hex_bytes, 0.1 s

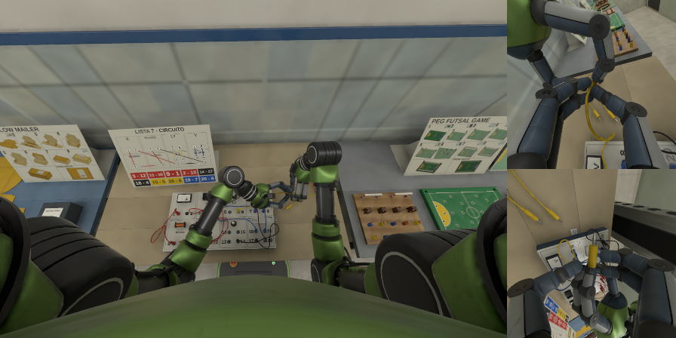R 148 696 259, -21 86 -46, 7 -45 -89, 22, tips 0 -21 130, 12 19 130, -12 18 130. L 129 695 262, 90 37 21, 2 45 -89, 0, tips 0 7 143, 12 -9 145, -12 -3 143. Base. Head 0 62. Camera 905, 0 88 47, 100 0 0

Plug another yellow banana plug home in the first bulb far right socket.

81B7F57948107D884ADCE8008268028007D57FE8007D88017F680E7B77FF7D97E2FFF800800800800800800800800800800800800800800
